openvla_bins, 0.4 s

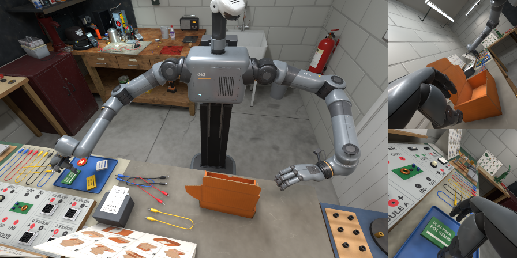R -630 205 923, 5 71 70, -97 -12 19, 72, tips 17 2 124, 28 91 125, 6 91 125, -13 40 67. L 355 212 739, -55 66 51, 82 29 49, 35, tips 17 -21 123, 26 -72 124, 6 -73 124, -15 -73 121. Base. Camera 831, -4 -71 -70

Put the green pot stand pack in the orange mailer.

126 150 148 128 130 129 191 128 128 128 128 128 128 128 128 128 128 128 128 128 128 128 128 128 128 93 128 128 128 128 128 128 128 128 128 128 128 128 128 128 128
